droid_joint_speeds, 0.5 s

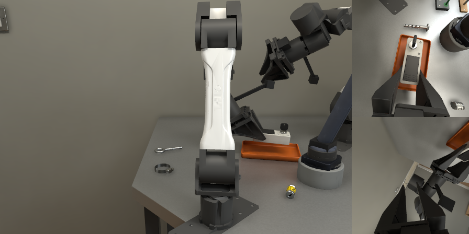R joints 73 -36 129 37 131 -14, 243 -109 205, 79 36 -49, -61 52 -60, 30. L joints 48 22 104 57 58 82, 189 -34 57, -43 -32 -85, -58 82 -1, 37. Camera -308 710 392, 73 -62 -31, -65 -76 -3

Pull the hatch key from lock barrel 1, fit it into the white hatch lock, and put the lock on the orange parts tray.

[0.00, 0.00, 0.00, 0.00, 0.00, 0.00, 0.61, 0.00, 0.03, 0.04, -0.03, 0.00, 0.00, 0.64]
